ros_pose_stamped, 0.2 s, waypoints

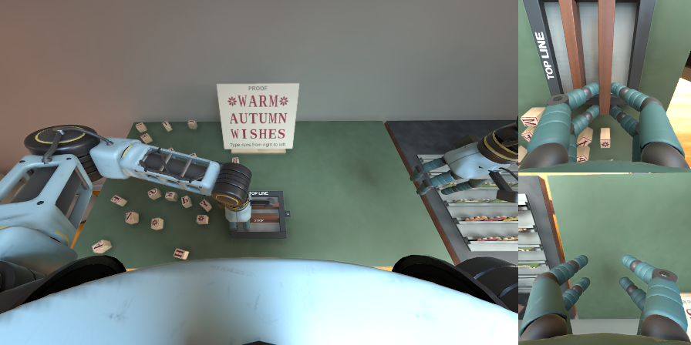R 307 -431 193, 0 0 -100, 0 100 0, 44, tips 19 -30 131, 19 30 131, -19 30 131, -19 -30 131. L 268 52 53, 0 1 -100, -100 0 0, 10, tips 19 13 130, 19 -13 131, -19 -13 131, -19 13 130. Base. Head 0 60. Camera 119 -3 581, 50 0 -87, 0 -100 0
right_pose: {position: {x: 0.3069, y: -0.4310, z: 0.1933}, orientation: {x: -0.001, y: -1.000, z: 0.000, w: 0.001}}
right_gripper: {position: 0.0437}
right_thumb: {thumb_x: 0.0186, thumb_y: -0.0298, thumb_z: 0.1310}
right_index: {index_x: 0.0186, index_y: 0.0301, index_z: 0.1312}
right_middle: {middle_x: -0.0186, middle_y: 0.0301, middle_z: 0.1312}
right_ring: {ring_x: -0.0186, ring_y: -0.0301, ring_z: 0.1312}
left_pose: {position: {x: 0.2678, y: 0.0524, z: 0.0533}, orientation: {x: -0.707, y: 0.707, z: 0.003, w: 0.004}}
left_gripper: {position: 0.0101}
left_thumb: {thumb_x: 0.0188, thumb_y: 0.0134, thumb_z: 0.1304}
left_index: {index_x: 0.0186, index_y: -0.0129, index_z: 0.1305}
left_middle: {middle_x: -0.0186, middle_y: -0.0131, middle_z: 0.1306}
left_ring: {ring_x: -0.0186, ring_y: 0.0131, ring_z: 0.1304}
base: {forward: 0.0000, left: 0.0000, turn_left: 0.000}
head: {pan: -0.001, tilt: 1.050}

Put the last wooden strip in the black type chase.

right_pose: {position: {x: 0.3063, y: -0.4302, z: 0.1938}, orientation: {x: -0.001, y: -1.000, z: 0.001, w: 0.000}}
right_thumb: {thumb_x: 0.0186, thumb_y: -0.0298, thumb_z: 0.1306}
right_index: {index_x: 0.0186, index_y: 0.0302, index_z: 0.1309}
right_middle: {middle_x: -0.0186, middle_y: 0.0302, middle_z: 0.1309}
right_ring: {ring_x: -0.0186, ring_y: -0.0301, ring_z: 0.1309}
left_pose: {position: {x: 0.2621, y: 0.0441, z: 0.0447}, orientation: {x: -0.702, y: 0.713, z: -0.001, w: -0.002}}
left_gripper: {position: 0.0000}
left_thumb: {thumb_x: 0.0188, thumb_y: 0.0075, thumb_z: 0.1282}
left_index: {index_x: 0.0186, index_y: -0.0014, index_z: 0.1260}
left_middle: {middle_x: -0.0186, middle_y: -0.0014, middle_z: 0.1260}
left_ring: {ring_x: -0.0186, ring_y: 0.0014, ring_z: 0.1259}
base: {forward: 0.0000, left: -0.0001, turn_left: 0.000}
head: {pan: 0.001, tilt: 1.049}
